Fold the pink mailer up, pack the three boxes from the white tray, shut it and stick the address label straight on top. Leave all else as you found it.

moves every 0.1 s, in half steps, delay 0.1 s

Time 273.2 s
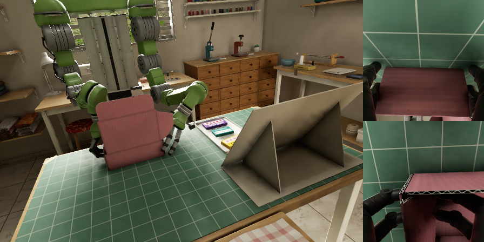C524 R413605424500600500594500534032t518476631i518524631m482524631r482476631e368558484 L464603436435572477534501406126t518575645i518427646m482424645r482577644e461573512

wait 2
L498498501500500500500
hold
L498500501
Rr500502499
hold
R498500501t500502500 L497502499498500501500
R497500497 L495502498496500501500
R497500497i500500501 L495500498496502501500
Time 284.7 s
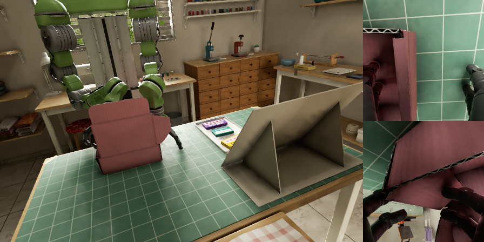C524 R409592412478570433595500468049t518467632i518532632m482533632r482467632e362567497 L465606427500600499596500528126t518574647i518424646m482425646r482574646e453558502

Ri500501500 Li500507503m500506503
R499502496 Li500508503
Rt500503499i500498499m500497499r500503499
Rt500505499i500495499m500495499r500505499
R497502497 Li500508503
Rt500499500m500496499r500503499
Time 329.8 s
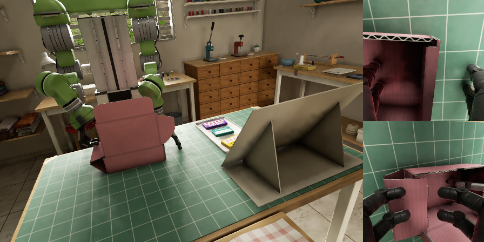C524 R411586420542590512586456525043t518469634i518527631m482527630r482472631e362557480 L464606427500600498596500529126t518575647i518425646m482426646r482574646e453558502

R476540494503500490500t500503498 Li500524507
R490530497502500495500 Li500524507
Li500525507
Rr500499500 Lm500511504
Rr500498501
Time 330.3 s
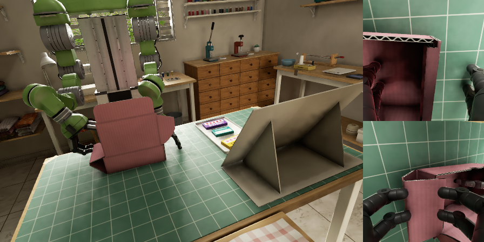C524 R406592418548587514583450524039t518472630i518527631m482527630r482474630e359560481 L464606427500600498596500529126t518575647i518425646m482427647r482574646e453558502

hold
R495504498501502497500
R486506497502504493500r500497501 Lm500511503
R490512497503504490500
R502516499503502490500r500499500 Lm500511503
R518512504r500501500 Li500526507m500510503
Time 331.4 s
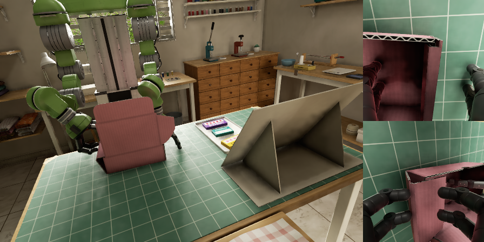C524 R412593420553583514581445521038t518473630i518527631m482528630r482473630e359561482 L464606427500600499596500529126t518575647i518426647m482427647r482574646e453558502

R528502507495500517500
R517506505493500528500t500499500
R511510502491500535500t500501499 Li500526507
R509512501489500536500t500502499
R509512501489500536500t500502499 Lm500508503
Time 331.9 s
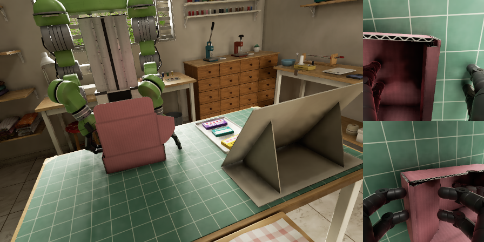C524 R417595421534593509590465524042t518469632i518527631m482528630r482471631e364560481 L464606427500600498596500529126t518574647i518425646m482427647r482574646e453558502

R507514502490500538500t500503499r500502500
R504518501491500535500t500503499
R504522501492500531500t500503499r500503500
R504516501494500519500 Li500527507
Rt500502499
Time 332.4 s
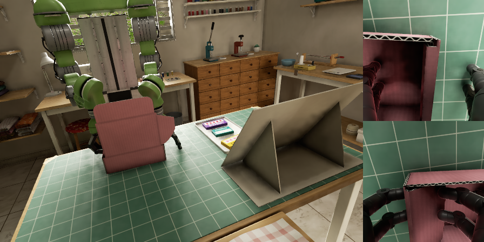C524 R416599421505600501596495526040t518471631i518527631m482528630r482471631e369557480 L464606427500600498596500529126t518574647i518425646m482426647r482574646e453558502

hold
Rt500502499r500502499
R504504501501500502500
R504512501499500504500r500502499
R504518501498500507500 Lm500508503
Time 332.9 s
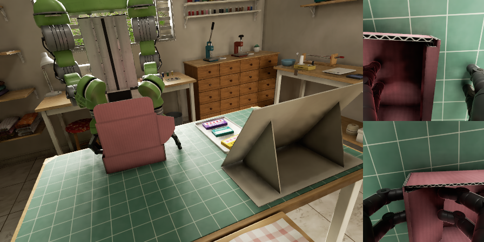C524 R416600421503600501597497526040t518472630i518528631m482528630r482472630e370557480 L464606427500600498596500529126t518574647i518425646m482426647r482574646e453558502

R504518501t500502500 Li500528507
R504514501
R503510501
Rr500503500
R504502501501500502500 Lm500507503
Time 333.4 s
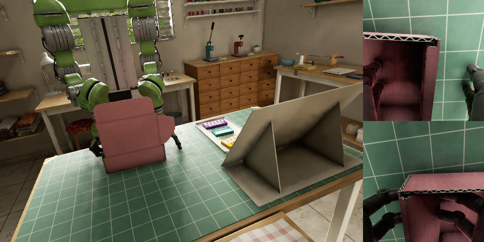C524 R416603421501600500597499526040t518472630i518528631m482528630r482472630e371558480 L464606427500600498596500529126t518575647i518425646m482426647r482574646e453558502

R504502501
Rt500503501
Rt500501500i500497500m500497500r500501500 Li500529507
R500502500i500495500m500495500
R497502499t500499500r500500501
R497502497i500495500m500495500
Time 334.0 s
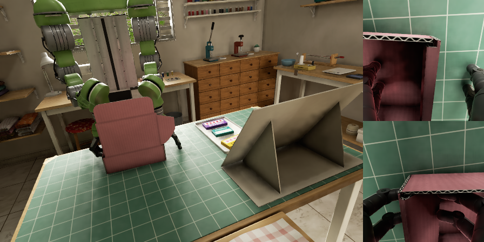C524 R416603421500600500597500526039t518472631i518527631m482527630r482472630e371558480 L464606427500600498596500529126t518574647i518425646m482426647r482574646e453558502

R494502496i500495500m500495500
R492502496t500501500i500495500m500495500r500500499
R492502496i500495500m500501500r500500499 Lt501499500i500530507
R495502498t500505498i500495497m500495497r500507497
R495502498i500496497m500496498r500507498 Lm500507502
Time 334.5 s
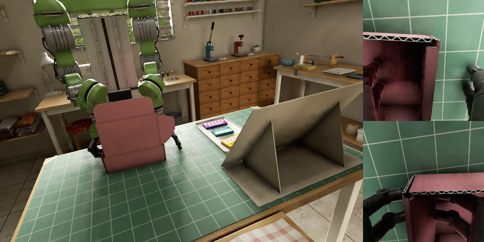C524 R414604421500600500597500526032t518472631i518520631m482520631r482472631e370558481 L464606427500600498596501529126t518574647i518425646m482426647r482574646e453558502

R492502496t500505499i500495497m500495498r500507498
R492502496t500504500m500496499r500505499
R495504498t500504500i500495499m500495499r500505500 Lt499500500
R497506497t500504499i500494498m500494498r500505499 Li500531507
R497506499t500505499i500493498m500493498r500505499
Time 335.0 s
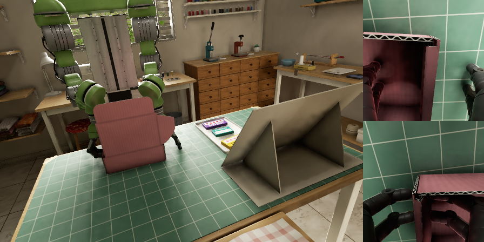C524 R413604420500600500597500526020t518479629i518515629m482515628r482481628e369558481 L464606427500600499596501529126t519574647i518425646m482426646r482574646e453558502

R499506498t500505499i500493498m500493498r500506498
R500506500t500505499i500493498m500493498r500506498
R500506500t500505499i500492498m500493498r500507498 Lm500506503
Rt500505499i500492498m500492498r500507499
Rt500505499i500491497m500491497r500508498 Li500532507
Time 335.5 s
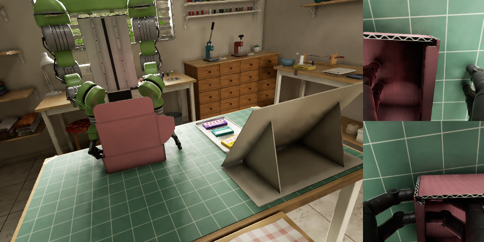C524 R412605420500600500597500526006t518486628i518508627m482509627r482487627e369559481 L464606427500600499596501529126t518574647i518425646m482426646r482574646e453558502

Ri500491496m500491496r500509497 Lt501500500
R497506499t500505498i500490495m500490495r500509496
R501502497500500500500t500505497i500489494m500489494r500510495
Ri500488493r500511494
Rt500506496m500488493r500512493 Lm500507502
R499502498t500507496i500487492m500487492r500513493 Li500532506
R501500497i500486492 Li500533506
Rt500508495i500486491m500486491r500514492
Ri500485491m500485491r500515491 Lt499500500m500506502
Ri500484490m500484490 Li500532507
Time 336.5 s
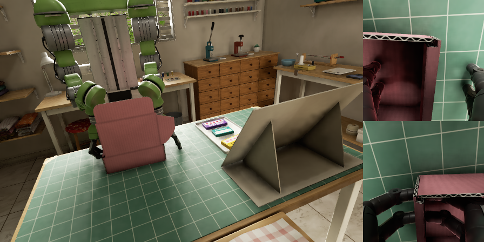C524 R413605420500600500597500526005t518487629i518508628m482508628r482487628e369559481 L464606427500600498596501529126t519574647i518426646m482426647r482574646e453558502

Rt500509495
Rt500504498i500492496m500492496r500508496
Rt500500499i500499500m500499500r500501500 Li500533507
Rt500499500i500501500m500501500r500499500
Rt500498500i500502500m500502500r500498500
Rt500498500i500502500m500502500r500498500
R502502499t500497500i500503500m500503500r500497500 Li500533508
Rt500496501i500509501m500509501r500495501
Ri500511501m500511501r500496501 Lm500505502
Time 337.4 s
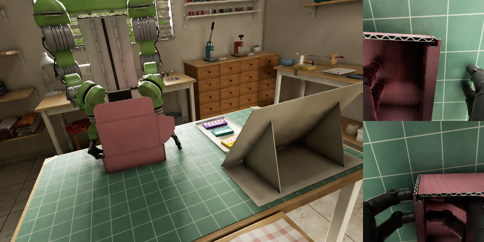C524 R413605420500600499597500526011t518484629i518510629m482511629r482484629e369559481 L464606427500600499596501529126t518574647i518426646m482426646r482574646e453558502

Ri500511501m500510501r500498501 Lm500505503
Rm500505501
Ri500501501m500500501r500500501
Ri500498501m500498501
R501492496490502497500i500497501 Li500534507m500505502
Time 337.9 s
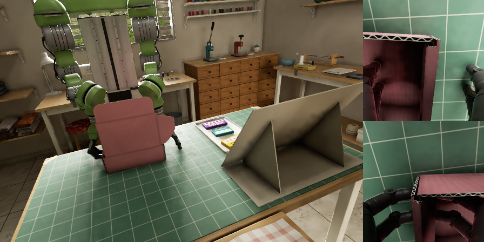C524 R413605420500600500597500526026t518481630i518522630m482522631r482481630e369559481 L464606427500600498596501529126t518574647i518426647m482426647r482574646e453558502

R502478489473504495500i500497500m500497500
R504470482459506491500 Lm500505501
R505470479454506491500
R505472479454508489500
R505474479452508490500m500501500
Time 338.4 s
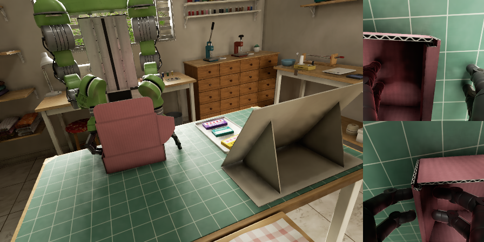C524 R413599416505596474598501522023t518481630i518520631m482519631r482481630e365563489 L464606427500600498596501529126t518574647i518426647m482426647r482574646e453558502

R505478483454512491500 Li500534507
R500484489457522494500i500498499
R499492496463530496500
R497496499466534500500
R498498501474528499500 Lm500504502
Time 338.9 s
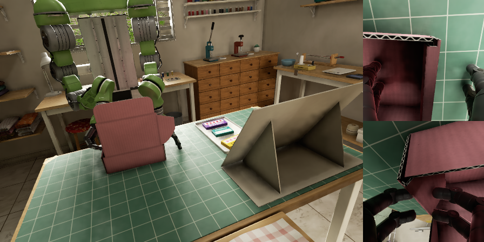C524 R413593412501576436600500502022t518481630i518519630m482520631r482481630e358569499 L464606427500600499596501529126t518574647i518426647m482426647r482574646e453558502

Rm500499500
hold
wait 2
Rm500499500
R499504498t500505500i500500501m500495499r500505500
R499506498m500495499
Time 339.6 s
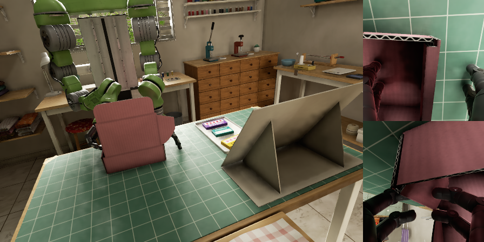C524 R413593412495571430600499493022t518481630i518519630m482519631r482481630e357570500 L464606427500600499596501529126t518574647i518426647m482426647r482574646e453558502

R499506498m500495500r500505500 Lm500504501
R501506497t500498500m500495500r500505500
R501506497m500496500r500505500 Li500535506
R502506499m500495500r500505500
R502506499m500495501r500505500
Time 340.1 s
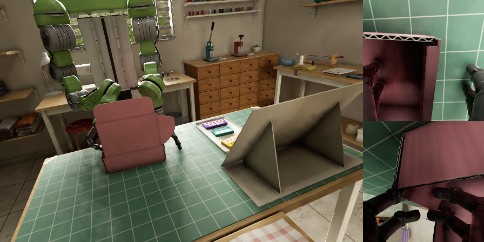C524 R413594411496571430600499493020t518483630i518520631m482512630r482488631e357570500 L464606427500600499596501529126t518574647i518426647m482426646r482574646e453558502

R502508499r500505500
R500510500m500495500r500505500 Li500535507
R499514498501500502500t500504499i500495498m500497498r500503498
R499518498t500506498i500493496m500495496r500505496
R498522501t500507498i500491497m500493497r500506496
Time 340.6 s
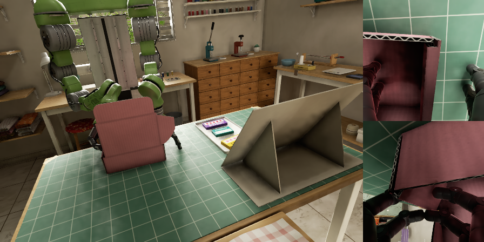C524 R413594411496570429600499493021t518482630i518519631m482508630r482494631e357570500 L464606427500600499596501529126t518574647i518426646m482426646r482574646e453558502

R498526501i500492497 Lm500503502
R499528503t500506498m500492498r500506497
R499532503t500506497i500494497m500491497r500506496
R498534501t500507497m500490497r500507496
Rt500508496i500495497
